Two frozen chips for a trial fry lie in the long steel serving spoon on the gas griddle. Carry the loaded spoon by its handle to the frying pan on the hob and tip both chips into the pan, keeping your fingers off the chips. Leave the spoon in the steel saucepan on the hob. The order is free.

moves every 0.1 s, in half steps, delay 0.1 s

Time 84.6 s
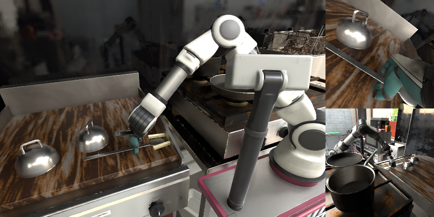C527 R469624399497600498466500594018t517524606i517570607m507544574r490540566e551514408

hold
R502498499
Rt500505500i500496500
hold
Ri500496500
Ri500496500
Rt500501500i500496500
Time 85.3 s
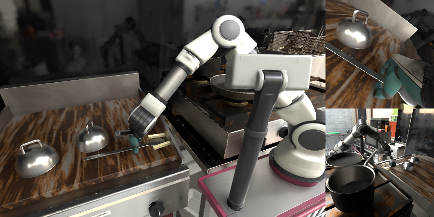C527 R469624399497600498466500594012t517528606i517566607m507544574r490540566e551514408

Rt500502500i500496500
Rt500503500i500496500
Rt500503500i500496500
Rt500503500i500496500
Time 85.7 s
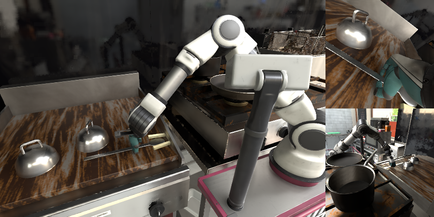C527 R469624399497600498466500594008t517530606i518562607m507544574r490540566e551514408

Rt500499500i500499500
Rt501503498i501497498m500500499r500500499
Rt501507496i501493496m500500497r500500497
Rt501509496i501492496
Rt501509496i502491496m500500497r500500497
Rm500500497r500500497
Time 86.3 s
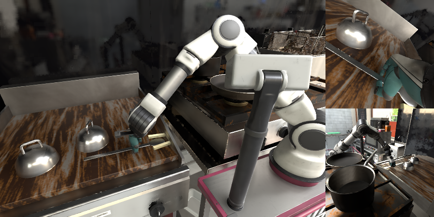C527 R469624399497600498466500594005t517532606i518561607m507544572r490540564e551514408

Rm500500497
Rm500500497r500500497
hold
R501494497m500500497r500501497
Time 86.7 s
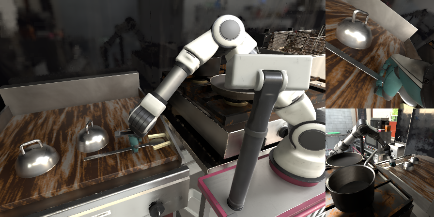C527 R469624399497600498466500594005t518532606i519561608m507544568r490540561e551514408

R501488497501498502500
R500480500500496504500m500500497r500501498
R502474504498494505500
R500474511500488504500m500501498r500501498
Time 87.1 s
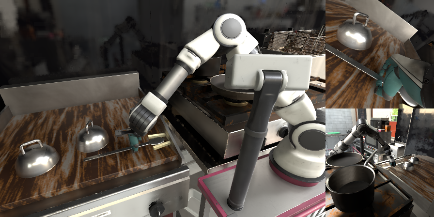C527 R469622400495600498464500593005t518532606i519561608m507544565r490541557e554512408

R498478520500484504500
R496484528499478503500
R496486532499476503500
R498494536499476503500
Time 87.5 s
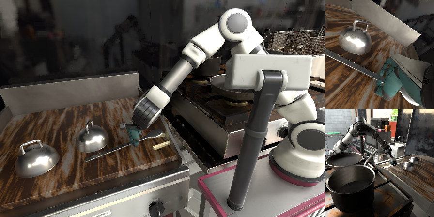C527 R469619403493600497454500589005t518532606i519561608m507545563r490542556e557509411

R498502538501480502500
R500510530503486501500
R500516520503492501500
R502516510
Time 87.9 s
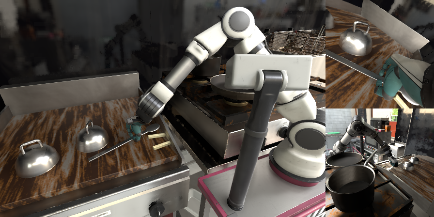C527 R468620411493600497441499581005t518532606i519561608m507545563r490542556e561509416

R502510504500498500500
R502504499
hold
hold
